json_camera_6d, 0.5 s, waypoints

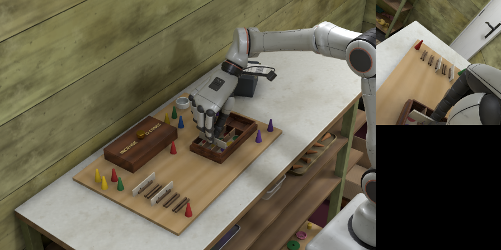R 72 34 1840, -8 83 56, -68 36 -63, 0, tips 22 56 177, 24 75 178, 9 64 89, -15 61 79, -31 60 72. Camera 1182, -2 -81 -59
{"arm": {"position": [0.072, 0.034, 1.840], "rotation": [0.725, 0.430, -0.538, -0.684, 0.360, -0.635], "gripper": 0.000, "thumb": [0.022, 0.056, 0.177], "index": [0.024, 0.075, 0.178], "middle": [0.009, 0.064, 0.089], "ring": [-0.015, 0.061, 0.079], "little": [-0.031, 0.060, 0.072]}}

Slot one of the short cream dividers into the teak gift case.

{"arm": {"position": [0.071, 0.038, 1.843], "rotation": [0.726, 0.425, -0.541, -0.684, 0.361, -0.634], "gripper": 0.000, "thumb": [0.025, 0.072, 0.171], "index": [0.026, 0.060, 0.172], "middle": [0.009, 0.064, 0.089], "ring": [-0.014, 0.061, 0.079], "little": [-0.031, 0.060, 0.072]}}
